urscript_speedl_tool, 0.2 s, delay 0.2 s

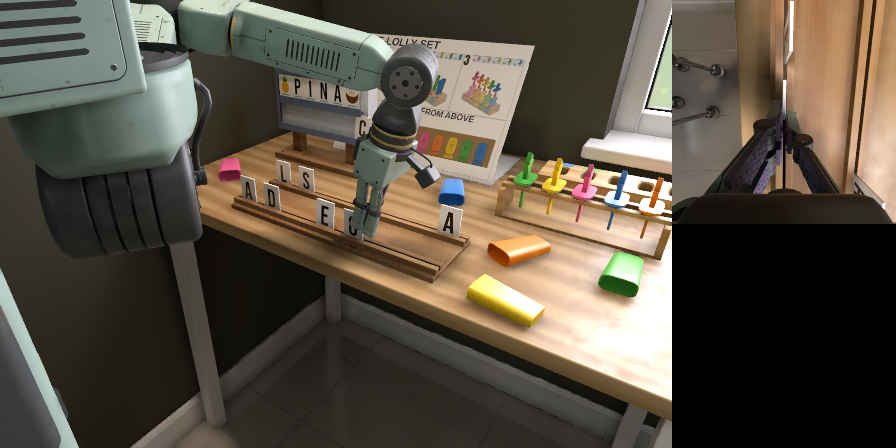R 43 369 682, -21 97 15, 60 0 80, 2. Camera 426, -1 48 88, 100 2 0

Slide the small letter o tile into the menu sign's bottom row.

speedl(in_tool([0.026, 0.004, -0.083, -0.06, -0.01, 0.01]), a=5)
rq_move(255)
